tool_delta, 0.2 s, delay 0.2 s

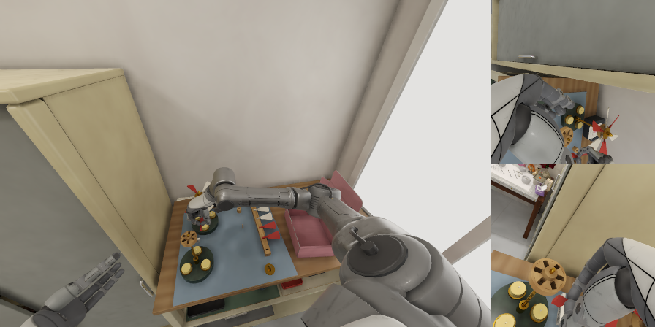R -178 567 408, 2 100 -6, -100 2 7, 0, tips 18 42 123, 19 57 124, 7 48 68, -11 46 60. L -320 414 193, 41 1 91, 50 -84 -21, 104, tips 9 10 133, 25 -112 135, 6 -113 135, -11 -113 131. Base. Camera 1626, 0 56 83, 100 0 0

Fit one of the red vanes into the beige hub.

R507552499500501483501t501509497i501492496m500500500r500500500 L500499499500500500500 B500500500
